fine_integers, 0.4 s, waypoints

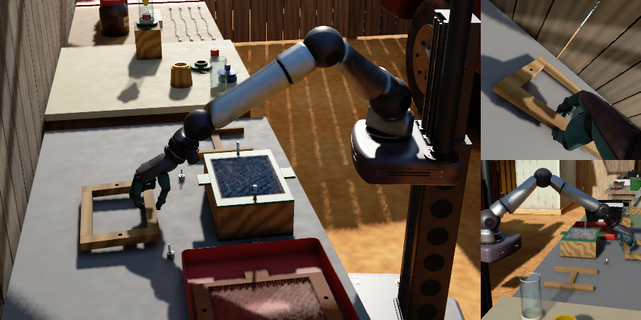R 684 341 33, 8 2 -100, 97 23 8, 20, tips 15 30 124, 24 65 126, 6 65 126, -10 40 60, -21 39 55. Base. Camera 399 1802 870, 4 -90 -44, -100 -4 0
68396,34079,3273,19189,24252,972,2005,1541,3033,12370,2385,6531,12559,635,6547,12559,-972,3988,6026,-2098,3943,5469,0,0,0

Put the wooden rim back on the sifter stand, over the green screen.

68421,34061,3448,19164,24224,1045,540,1836,5799,11296,2152,4874,11989,549,4931,11833,-975,4041,5766,-2110,4043,5235,-31,-22,0
